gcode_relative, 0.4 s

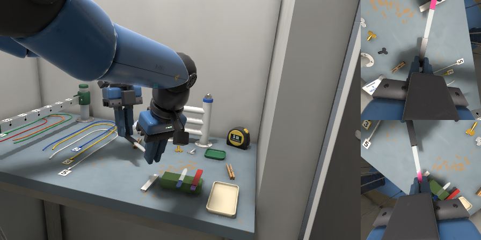R 445 90 73, -5 34 -94, 99 13 0, 9. L 426 236 85, 2 -17 -99, -99 -14 0, 13. Camera 208 -433 359, 48 82 -32, 87 -49 7

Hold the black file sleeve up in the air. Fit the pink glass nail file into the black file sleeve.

T1 G91 G1 X-2.4 Y23.7 Z0.4 A0.1 B-0.5 C0.5 S0.0
T2 G91 G1 X0.0 Y0.0 Z0.0 A0.0 B0.0 C0.0 S0.0
